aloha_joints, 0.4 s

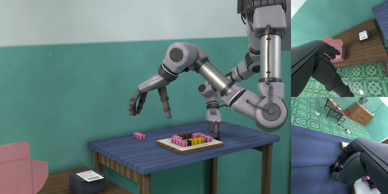R joints -13 46 66 85 -83 -129, 194 -526 23, 0 0 -100, -16 99 0, 22, tips 15 26 124, 22 63 125, 5 62 126, -11 40 66, -27 38 59. L joints -7 23 140 26 -91 2, 393 287 310, 2 2 -100, -95 32 -1, 96, tips 15 12 123, 26 -105 124, 5 -106 125, -16 -106 122, -40 -102 103. Torso joints 728. Base. Camera 166 1664 611, 17 -97 -18, -98 -18 -1
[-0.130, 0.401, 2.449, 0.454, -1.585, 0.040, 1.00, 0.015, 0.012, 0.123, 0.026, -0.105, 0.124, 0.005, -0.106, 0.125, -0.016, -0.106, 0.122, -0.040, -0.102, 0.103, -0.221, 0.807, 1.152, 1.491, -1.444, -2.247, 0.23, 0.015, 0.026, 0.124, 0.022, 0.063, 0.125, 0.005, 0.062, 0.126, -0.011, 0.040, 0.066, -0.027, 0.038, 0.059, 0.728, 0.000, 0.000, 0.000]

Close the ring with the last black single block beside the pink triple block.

[-0.131, 0.403, 2.449, 0.455, -1.584, 0.041, 1.00, 0.015, 0.012, 0.123, 0.026, -0.105, 0.124, 0.005, -0.106, 0.125, -0.016, -0.106, 0.122, -0.040, -0.102, 0.103, -0.359, 0.939, 1.425, 1.577, -1.446, -2.153, 0.03, 0.019, 0.062, 0.109, 0.020, 0.042, 0.117, 0.005, 0.046, 0.117, -0.011, 0.041, 0.061, -0.027, 0.038, 0.056, 0.728, 0.000, 0.000, 0.000]
